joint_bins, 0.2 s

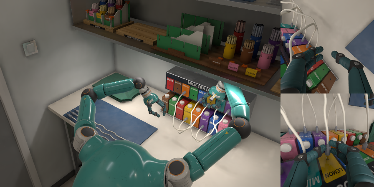R joints 134 68 -85 65 121 -87 -52, 636 -219 208, 14 35 -92, 14 92 37, 7, tips 0 -11 144, 12 11 146, -12 14 147. L joints 110 62 -58 101 105 -70 -6, 536 28 132, 11 -56 -82, -30 77 -56, 21, tips 0 20 145, 12 -18 147, -12 -18 147. Torso joints 368. Base. Camera -579 -391 1060, 75 37 -55, 44 -90 0

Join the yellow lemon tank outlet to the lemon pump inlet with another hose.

126 120 129 111 127 124 120 0 128 129 127 128 127 128 128 127 127 128 128 128 127 128 128 128 42 128 128 128 128 128 128 128 128 128 128 128 128 128
